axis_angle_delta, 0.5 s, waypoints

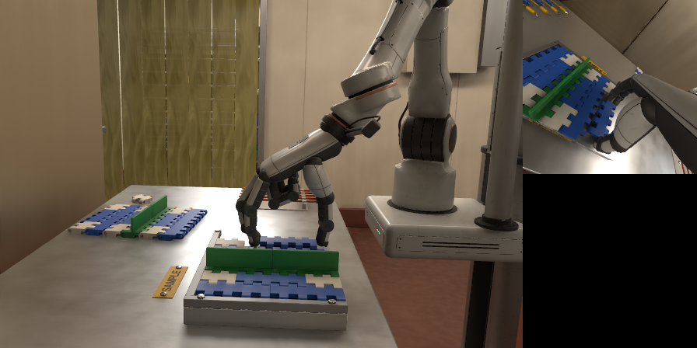R 406 390 47, 0 -1 -100, 100 0 0, 97, tips 21 6 176, 34 125 178, 9 125 178, -14 60 80, -31 60 72. Base. Camera 420 1213 315, 4 -98 -19, -100 -5 2

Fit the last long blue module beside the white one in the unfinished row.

position: 0.0 0.0 0.0; gripper: 10.5; thumb: 0.0 -0.3 0.0; index: 0.0 0.4 0.0; middle: 0.0 0.4 0.0; ring: 0.0 -0.2 0.3; little: 0.0 -0.1 0.2
base: 0.0 0.0 0.0
